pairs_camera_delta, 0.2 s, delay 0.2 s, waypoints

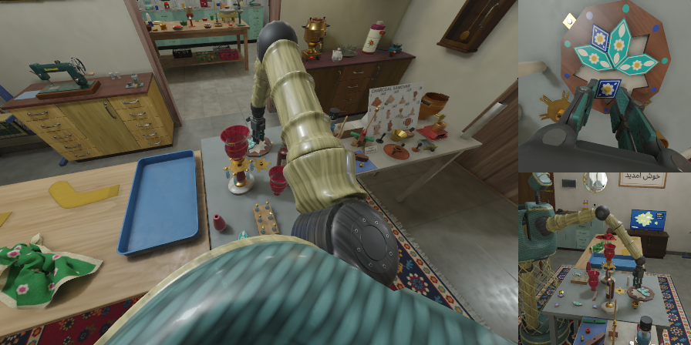R -5 -222 1142, 1 66 75, 72 -53 45, 32. Base. Head -48 49. Camera 817, 0 -65 -76

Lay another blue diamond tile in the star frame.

position x=-24 y=-47 z=+67 rotation rx=+0.6 ry=-4.5 rz=-4.7 grip=-10 | base forward=+0 left=+0 turn_left=+0.0 | head pan=+0.3 tilt=-0.1
